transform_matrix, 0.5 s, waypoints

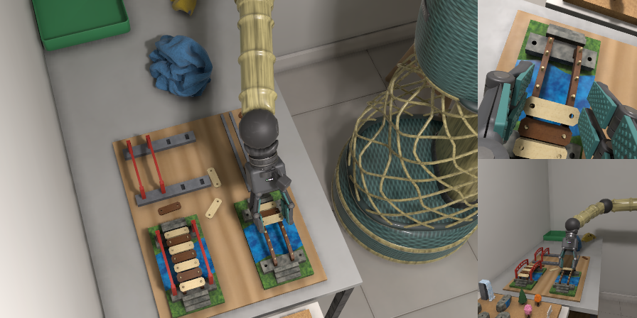R 591 470 903, -15 55 -82, 96 27 0, 57. Camera 711 1081 2299, -3 -48 -88, -100 3 2
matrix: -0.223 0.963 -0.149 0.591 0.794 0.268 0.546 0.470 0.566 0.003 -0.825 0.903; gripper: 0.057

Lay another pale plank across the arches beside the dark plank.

matrix: -0.228 0.963 -0.143 0.590 0.784 0.268 0.560 0.469 0.578 0.016 -0.816 0.899; gripper: 0.047
